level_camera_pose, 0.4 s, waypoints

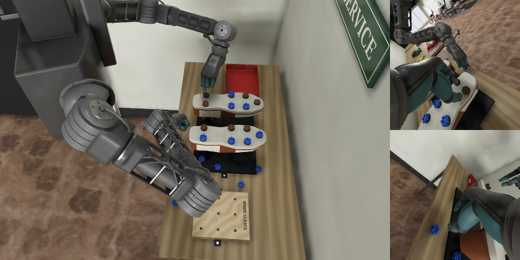R -64 1033 789, 30 95 -6, 28 -2 96, 22, tips 15 21 125, 15 73 126, 6 43 74, -10 40 66. L 45 894 931, 0 100 0, 47 0 88, 21, tips 15 -22 124, 15 -72 126, 6 -44 74, -10 -40 66. Base. Camera 1107, -1 79 62, 100 1 0
R484758447530595494528498596022t500500500i500500500m500500500r500500500 L511723483500600500547500588021t500500500i500500500m500500500r500500500 B500500500

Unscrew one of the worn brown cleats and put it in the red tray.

R481760441525597493540496592022t500500499i500499499 Lm500500499r500500499
